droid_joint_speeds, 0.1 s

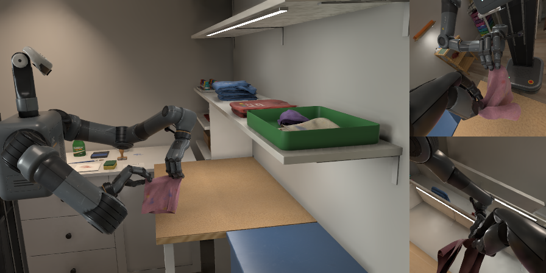R joints 50 34 -102 115 -67 -97 108, 422 60 1001, 92 23 -32, 31 8 95, 0, tips 15 39 124, 24 50 125, 6 52 126, -13 48 121. L joints 58 36 -37 95 94 -102 -61, 535 58 1007, 9 12 -99, 56 81 15, 0, tips 19 -43 122, 25 -58 123, 6 -52 125, -13 -51 121. Torso joints 657. Base. Camera 399 -1322 1463, 18 96 -22, 98 -19 -4

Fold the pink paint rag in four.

[0.01, 0.01, 0.01, 0.02, 0.01, 0.01, -0.01, 1.00, 0.000, 0.000, 0.000, 0.000, 0.000, 0.000, 0.000, 0.000, 0.000, 0.000, 0.000, 0.000, 0.11, 0.02, -0.11, -0.03, 0.06, -0.04, -0.12, 1.00, 0.000, 0.000, 0.000, 0.000, 0.000, 0.000, 0.000, 0.000, 0.000, 0.000, 0.000, 0.000, -0.009, 0.000, 0.000, 0.00]
